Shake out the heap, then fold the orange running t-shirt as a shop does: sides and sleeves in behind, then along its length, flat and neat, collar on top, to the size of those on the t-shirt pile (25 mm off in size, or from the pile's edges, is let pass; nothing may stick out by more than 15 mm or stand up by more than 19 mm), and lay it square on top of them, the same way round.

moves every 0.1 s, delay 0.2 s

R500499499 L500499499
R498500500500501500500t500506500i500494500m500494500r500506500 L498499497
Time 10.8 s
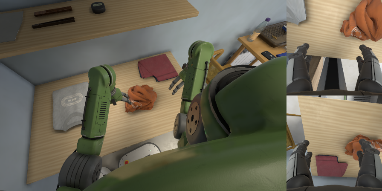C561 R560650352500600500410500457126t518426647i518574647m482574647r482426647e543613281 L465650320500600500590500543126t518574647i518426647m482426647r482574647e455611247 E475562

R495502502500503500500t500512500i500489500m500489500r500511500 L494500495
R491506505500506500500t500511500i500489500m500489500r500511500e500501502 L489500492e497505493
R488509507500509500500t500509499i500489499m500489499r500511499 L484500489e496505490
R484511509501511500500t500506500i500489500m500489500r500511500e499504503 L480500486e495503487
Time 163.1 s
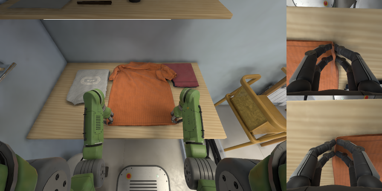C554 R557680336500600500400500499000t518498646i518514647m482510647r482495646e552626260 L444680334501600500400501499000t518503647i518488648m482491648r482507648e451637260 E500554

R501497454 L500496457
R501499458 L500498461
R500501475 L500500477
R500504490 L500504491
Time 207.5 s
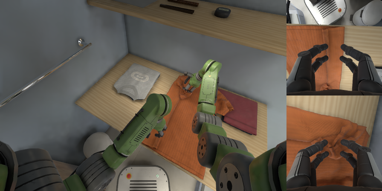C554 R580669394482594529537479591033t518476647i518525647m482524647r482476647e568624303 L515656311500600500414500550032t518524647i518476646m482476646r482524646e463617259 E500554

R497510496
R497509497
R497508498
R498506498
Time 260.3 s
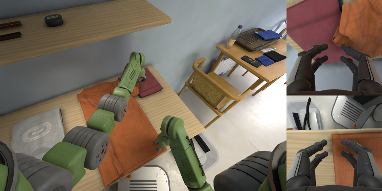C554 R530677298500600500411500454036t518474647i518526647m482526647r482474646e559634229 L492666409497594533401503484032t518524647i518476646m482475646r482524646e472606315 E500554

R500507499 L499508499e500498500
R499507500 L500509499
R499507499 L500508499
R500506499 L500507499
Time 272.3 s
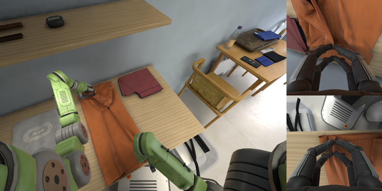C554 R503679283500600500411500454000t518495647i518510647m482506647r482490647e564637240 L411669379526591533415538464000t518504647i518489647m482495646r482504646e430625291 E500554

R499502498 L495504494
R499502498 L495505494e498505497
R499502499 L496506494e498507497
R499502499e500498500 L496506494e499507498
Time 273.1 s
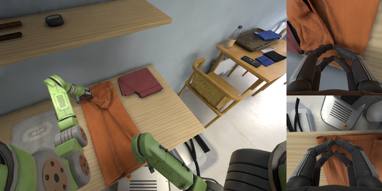C554 R502680283500600500411500454000t518495647i518510647m482506647r482490647e564635240 L407673375526591533415538464000t518504647i518489647m482495646r482504646e429628289 E500554

R500500499
hold
hold
hold
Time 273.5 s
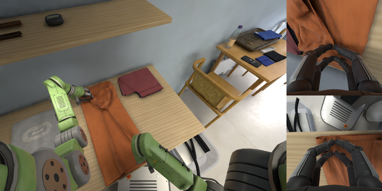C554 R502680283500600500411500454000t518495647i518510647m482506647r482490647e564635240 L406674375526591533414538464000t518504647i518489647m482495646r482504646e429628288 E500554

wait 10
L501500500
L501501501
R501501500 L502502502
L502502502
hold
hold
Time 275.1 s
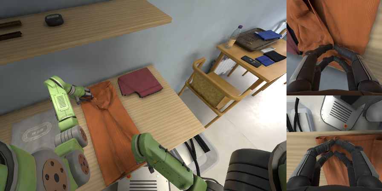C554 R502680283500600500411500454000t518495647i518510647m482506647r482490647e564635240 L407675376526591533415538464000t518504647i518489647m482495646r482504646e429628289 E500554

hold
hold
R501500499
R502500499
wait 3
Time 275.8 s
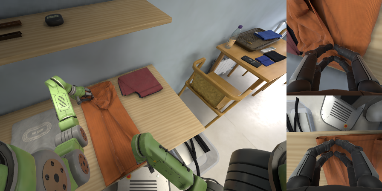C554 R502680283500600500411500454000t518495647i518510647m482506647r482490647e564635240 L407675376526591533414538464000t518504647i518489647m482495646r482504646e429628289 E500554

hold
Rt500531478i500455465m500457464r500544465 Lt500468477i500546465m500541466r500459466
Rt500513490i500475484m500477484r500525484 Lt500486490i500527484m500522485r500479485
Rt500491499i500502497m500506497r500498497 Lt500508498i500501497m500495498r500506498
Rt500483500i500513499m500517499r500487499 Lt500516499i500490499m500484500r500517500
Rt500481502i500517501m500519501r500484501 Lt500517500i500487500
Rt500488501i500514502 Li500487502m500488502
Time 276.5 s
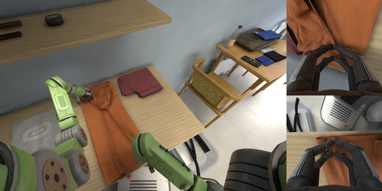C554 R502680283500600500411500454007t518488645i518510644m482510645r482489645e564635240 L407675376526591533415538464005t518511645i518490645m482491645r482509645e429628289 E500554

Rt500497500i500506501m500506501r500494501 Lt500504501i500495501r500505501
Ri500501500m500501500r500499500 Lt500499501
Ri500499500m500498500r500502500 Lt500497499i500506498m500506498r500495498
Rt500505499i500493498m500492498r500508498 Lt500491497i500514495m500514495r500486495
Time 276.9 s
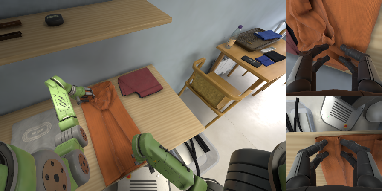C554 R502680283500600500411500454031t518476646i518524646m482524647r482476647e564635240 L407675376526591533415538464028t518522647i518478647m482479647r482521646e429628289 E500554

Rt500509498i500487497m500486496r500514496 Lt500490497i500516495m500516495r500484495
Rt500509498i500487497m500487496r500513496 Lt500495499i500508498m500508498r500491498
Rt500505499i500493499m500493499r500507499 Lt500506503i500490504m500489504r500511504
Rt500493502i500510503m500510503r500490503
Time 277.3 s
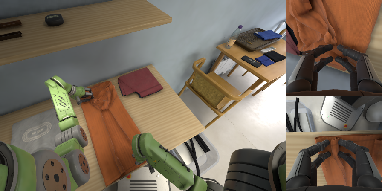C554 R502680283500600500411500454013t518484645i518513644m482513644r482487644e564635240 L407675376526591533414538464005t518513644i518492642m482493642r482507642e429628289 E500554

Lt500506502
Ri500510502 Lm500495501
Rr500495501 Li500498500
hold
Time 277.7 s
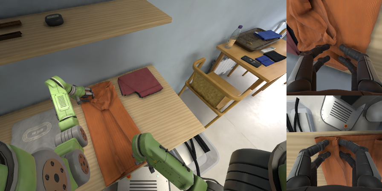C554 R502680283500600500411500454028t518478647i518522647m482521646r482479646e564635240 L407675376526591533414538464025t518521647i518480647m482480647r482520647e429628289 E500554

hold
R500498498 L500497498
R499497498 L498494497
R498494498 L496490497
R496492497 L496488496
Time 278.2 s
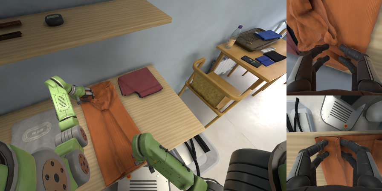C554 R502680282500600500411500454030t518477647i518523646m482522647r482477647e564635240 L407674376526591533415538464026t518521647i518479647m482479647r482521647e429628289 E500554

R496491497 L497487496
R497490497 L498486496
R498489498 L500485498499504503500
R499490499 L502487499499509506500
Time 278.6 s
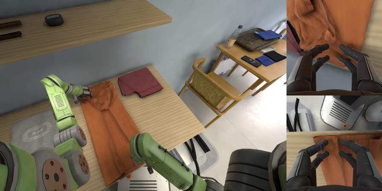C554 R501676282500600500411500454030t518477647i518523646m482522647r482477647e563634241 L405670374526591533415538464026t518521647i518479647m482479647r482521647e428627289 E500554

R500491499 L505487500499512508500
R500491499 L508488499498512508500
R499491499 L511489499498512509500
R500491499 L514490500498512509500
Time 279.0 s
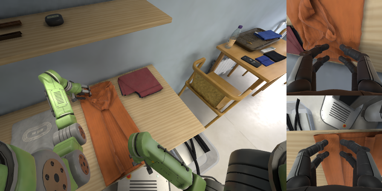C554 R500672281500600500411500454030t518477647i518523646m482522647r482477647e562632242 L405664374522593529408529475026t518521647i518479647m482479647r482521647e429624291 E500554

R500492500 L516490501498512508500
R500492500e499491500 L518491502498512508500e505497504
R500493500e500494500 L519493502498511507500e511497505
R500494499 L519494502499510507500
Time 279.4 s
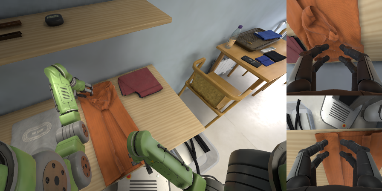C554 R499669282500600500411500454030t518477647i518523646m482522647r482477647e561629243 L411661374515596523402517491026t518521647i518479647m482479647r482521647e433623293 E500554

R500496499 L515496501499508505500
R500497499 L512497501499505504500
L507498501
L503499499500501501500
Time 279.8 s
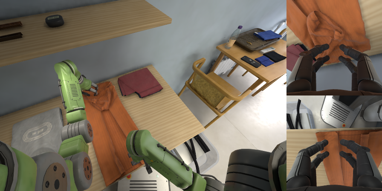C554 R499667282500600500411500454030t518477647i518523646m482522647r482477647e561629243 L417659375509598520400508504026t518521647i518479647m482479647r482521647e437623294 E500554

hold
hold
L502499500500502500500t500501500i500499500m500499500r500501500
L504500501499505500500t500507500i500493500m500493500r500507500
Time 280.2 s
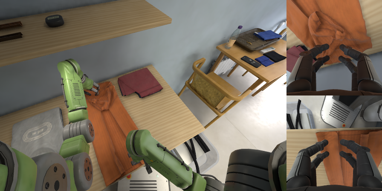C554 R499667282500600500411500454030t518477647i518523646m482522647r482477647e561629243 L419659375508598519400506506026t518521647i518479647m482479647r482521647e437623294 E500554

R501499500 L507501502499509501500t500510500i500491500m500490500r500510500
L509501502499511502500i500492500
R501500499 L511501503499514502500
L512501503498516503500
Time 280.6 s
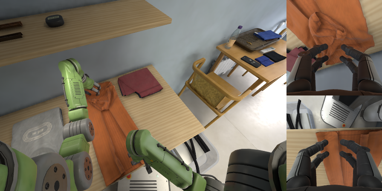C554 R499667282500600500411500454030t518477647i518523646m482522647r482477647e561629243 L421660376508598517401506515040t518528647i518473647m482473647r482527647e438622296 E500554

L513501503498516503500
L513501504499516503500
L513502504499517502500
L513502503498517502500
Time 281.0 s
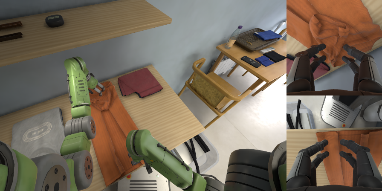C554 R499667282500600500411500454030t518477647i518523646m482522647r482477647e561629243 L425661378508599513407503537045t518531647i518470647m482469647r482531647e440619298 E500554

L513501503498516503500
L513501504499516503500
L513502503499517503500
L513501503498517502500
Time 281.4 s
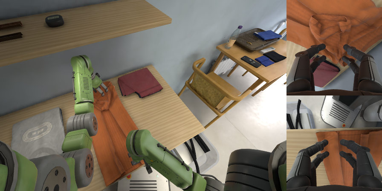C554 R499667282500600500411500454030t518477647i518523646m482522647r482477647e561629243 L431662380507599508419501558045t518531647i518470647m482469647r482531647e442617301 E500554

L513501503498516502500
L513502504498516502500
L513502504499516503500
L512501503499516503500
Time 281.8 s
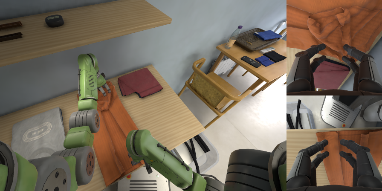C554 R499667282500600500411500454030t518477647i518523646m482522647r482477647e561629243 L436663381505600504436500576045t518531647i518470647m482469647r482531647e445615304 E500554

L511501503499515502500
L510501503499513502500
L508501501499510502500
L505500500499506501500
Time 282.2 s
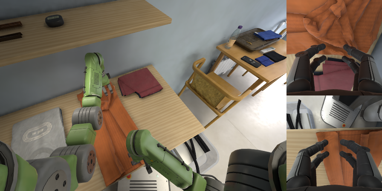C554 R499667282500600500411500454030t518477647i518523646m482522647r482477647e561629243 L441664383502600501455500589045t518531647i518470647m482469647r482531647e447613307 E500554

L503500500500503500500
hold
hold
hold
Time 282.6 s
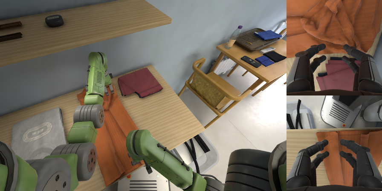C554 R499667282500600500411500454030t518477647i518523646m482522647r482477647e561629243 L443665384501600500462500593045t518531647i518470647m482469647r482531647e448612307 E500554

hold
L501500498t500497500i500503500m500503500r500497500
L502501496t500491500i500509500m500509500r500491500
L503502494t500487500i500512500m500513500r500488500
L504503493t500487500i500512500m500513500r500488500
L504505491500499500500t500495498i500507498m500507498r500493498
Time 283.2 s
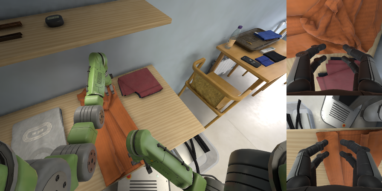C554 R499667282500600500411500454030t518477647i518523646m482522647r482477647e561629243 L443665383501600500462500593035t518525647i518474647m482474647r482526647e448613306 E500554

L505505491t500484494i500523491m500523491r500477491
L505506490t500498500i500503500m500503500r500497500
L505506490500499500500t500491497i500513495m500513495r500487495
L505506490t500506503i500492504m500492504r500507504
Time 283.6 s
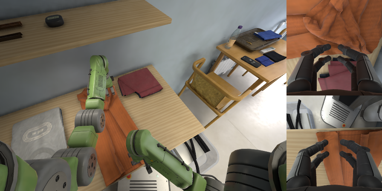C554 R499667282500600500411500454030t518477647i518523646m482522647r482477647e561629243 L445667380501600500461500592003t518510644i518492643m482492643r482509643e449616303 E500554

L505505491500499500500
L505506491
L505506490
L505505491500499500500
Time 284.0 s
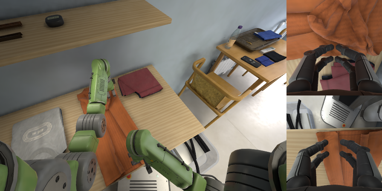C554 R499667282500600500411500454030t518477647i518523646m482522647r482477647e561629243 L447670376501600500460500592010t518514646i518488646m482487646r482512646e450619299 E500554

L505505492
L503503494
L502502496
hold
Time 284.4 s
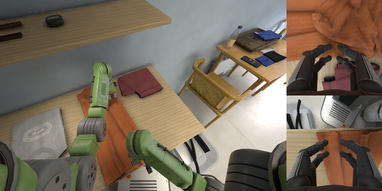C554 R499667282500600500411500454030t518477647i518523646m482522647r482477647e561629243 L449673373501600500459500591013t518515647i518486646m482486647r482514646e451621296 E500554

hold
L500499499
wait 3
L500501498
L500504498
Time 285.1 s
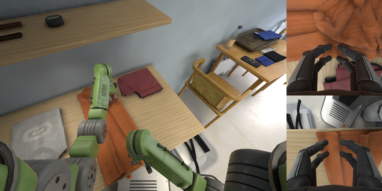C554 R499667282500600500411500454030t518477647i518523646m482522647r482477647e561629243 L449673372501600500459500591013t518515647i518486646m482486647r482514647e451622296 E500554

L500507498
L499509498
L498509497
L498508497
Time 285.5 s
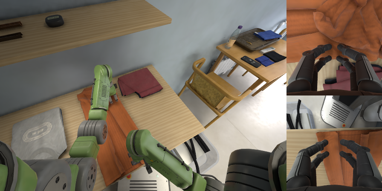C554 R499667282500600500411500454030t518477647i518523646m482522647r482477647e561629243 L449676372501600500459500591013t518515647i518486646m482486647r482514647e451623295 E500554

L497505497
L496502497
L495500497
L495499497
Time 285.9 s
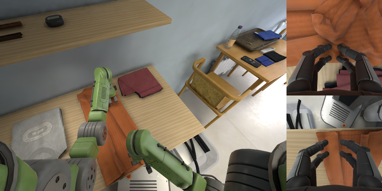C554 R499667282500600500411500454030t518477647i518523646m482522647r482477647e561629243 L448679371501600500459500591013t518515647i518486646m482486647r482514647e451624294 E500554

L494499498
L492499498
L491499498
L491499499
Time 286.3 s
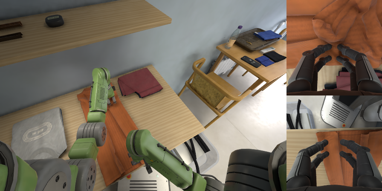C554 R499667282500600500411500454030t518477647i518523646m482522647r482477647e561629243 L445679370501600500459500591013t518515647i518486646m482486647r482514647e450624294 E500554

L490499499
L489499499
L487499499
L487499500
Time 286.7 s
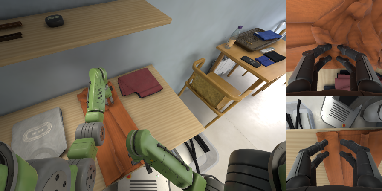C554 R499667282500600500411500454030t518477647i518523646m482522647r482477647e561629243 L440679370501600500459500591013t518515647i518486646m482486647r482514647e448624293 E500554

L486499500
L485500500
L486500500
L487499500
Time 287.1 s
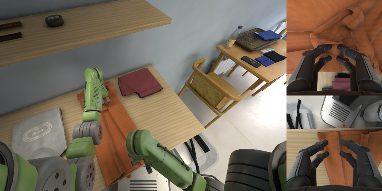C554 R499667282500600500411500454030t518477647i518523646m482522647r482477647e561629243 L434679370501600500459500591013t518515646i518486646m482486647r482514647e446624294 E500554

L490499500
L494499500
L497499499
L499499499
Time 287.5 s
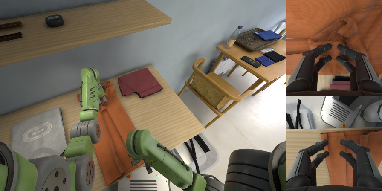C554 R499667282500600500411500454030t518477647i518523646m482522647r482477647e561629243 L430679371501600500459500591013t518515646i518486646m482486647r482514647e444623295 E500554

hold
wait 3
R498498504t500499500i500501500m500502500r500499500 L501494499t500505500i500495500m500495500r500505500
R496496510 L501489500t500506500i500493500m500493500r500507500
R492493516t500499500 L502483500m500494500
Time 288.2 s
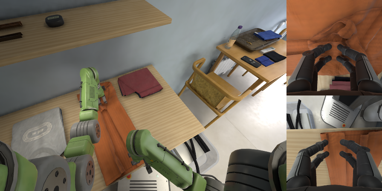C554 R499667282500600500411500454030t518477647i518523646m482522647r482477647e560629243 L430678371501600500459500591013t518515646i518486646m482485647r482514647e444623295 E500554

R489493521 L502480500500499500500
R485495526500500501500 L501482500500497499500
R482498529 L500487500501494497500
R481499530501499501500 L498490499501491495500
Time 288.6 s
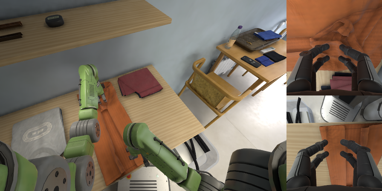C554 R495665290500600500411500454031t518476647i518524647m482524647r482476647e552627248 L430671371501600501458500591025t518520646i518479646m482479647r482521647e444620296 E500554

R480499530502499501500 L497491499501490495500
R480499530502499501500 L496491499502490495500
R480499529502499501500 L495492499502490495500
R480499529502499502500 L494493499502490495500
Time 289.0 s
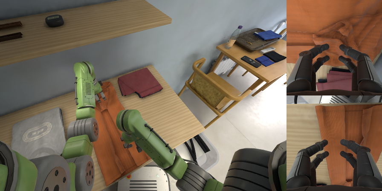C554 R487665303499600501412500453032t518476647i518524647m482524647r482476647e542627257 L430667371507600503447501585026t518521646i518479646m482479647r482521647e442620295 E500554

R479499529502499502500 L493493499501490494500
R479500529 L492494499501490494500
R479500529502499501500 L491494500502490495500
R478500529502499502500 L490495500502490495500
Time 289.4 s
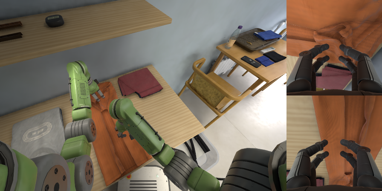C554 R478665316498600502412499452032t518476647i518524647m482524647r482476647e532627266 L427665371514599507435504576026t518521646i518479646m482479647r482521647e439620295 E500554

R478501528502499502500 L488495499502490495500
R477501528502499502500 L487496499502490495500
R476501528 L486496499501490495500
R475501527502499502500 L485497499501491495500
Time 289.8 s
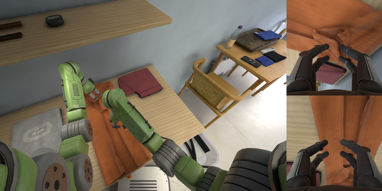C554 R468665328497600504413499451032t518476647i518524647m482524647r482476647e523624276 L422663371520597512425507566026t518521646i518479646m482479647r482521647e435621293 E500554

R475502526 L485498499502491495500
R477502524502499501500 L485498499502491496500
R480501521502499501500 L486498498501492496500
R485501515501499502500 L489499498501494497500
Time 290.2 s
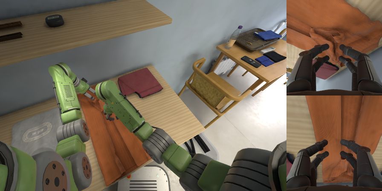C554 R457666340495600505414498450032t518476647i518524647m482524647r482476647e513619285 L416662371526595517417512555026t518521646i518479646m482479647r482521647e432621292 E500554

R490501509 L493499498501496498500
R495500504 L497499499
hold
hold
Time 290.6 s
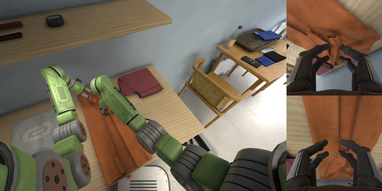C554 R451667346494600505414498449032t518476647i518524647m482524647r482476647e510616289 L412662371528594520414515548026t518521646i518479646m482479647r482521647e430622292 E500554

hold
R500501499
R500503500
R499505501500499499500
